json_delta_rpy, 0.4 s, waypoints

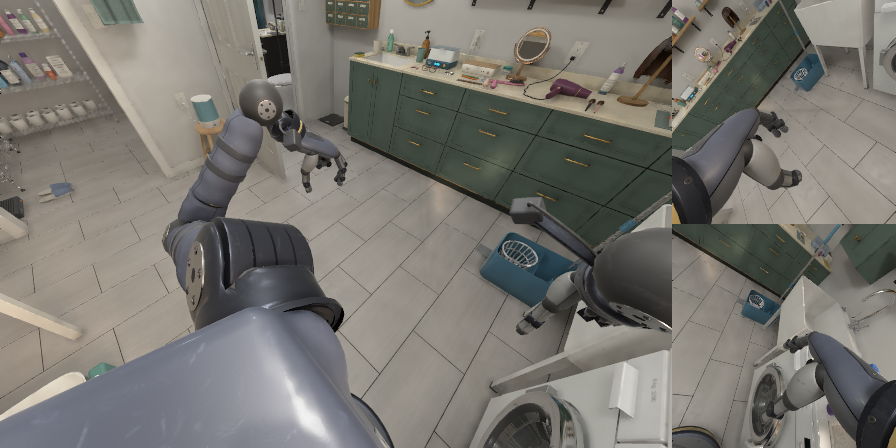R 439 49 197, 0 0 -100, 100 0 0, 96, tips 15 -12 123, 24 105 124, 6 106 125, -10 40 66, -22 39 60. L 279 492 190, 0 0 -100, -100 4 0, 64, tips 15 -8 124, 24 -86 126, 6 -86 125, -10 -40 66, -22 -39 60. Base. Head 62 47. Camera 88 71 539, 32 60 -73, 88 -47 0

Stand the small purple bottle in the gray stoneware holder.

{"right": {"position": {"x": -0.3, "y": -0.2, "z": 0.2}, "rotation": {"roll": 0.0, "pitch": -0.1, "yaw": 0.0}, "thumb": {"thumb_x": -0.1, "thumb_y": 0.3, "thumb_z": 0.1}, "index": {"index_x": -0.6, "index_y": 0.2, "index_z": -0.1}, "middle": {"middle_x": 0.1, "middle_y": 0.0, "middle_z": 0.0}, "ring": {"ring_x": -0.1, "ring_y": 0.1, "ring_z": -0.1}, "little": {"little_x": 0.3, "little_y": -0.4, "little_z": 0.6}}, "left": {"position": {"x": 1.0, "y": -0.9, "z": 0.2}, "rotation": {"roll": 0.0, "pitch": -0.1, "yaw": 0.0}, "grip": 0.67, "thumb": {"thumb_x": 0.1, "thumb_y": 0.3, "thumb_z": 0.0}, "index": {"index_x": 0.0, "index_y": -0.2, "index_z": 0.0}, "middle": {"middle_x": 0.0, "middle_y": -0.2, "middle_z": 0.0}, "little": {"little_x": 1.1, "little_y": 0.0, "little_z": -0.6}}, "base": {"forward": 0.3, "left": 0.0, "turn_left": -3.9}, "head": {"pan": -0.1, "tilt": 0.0}}
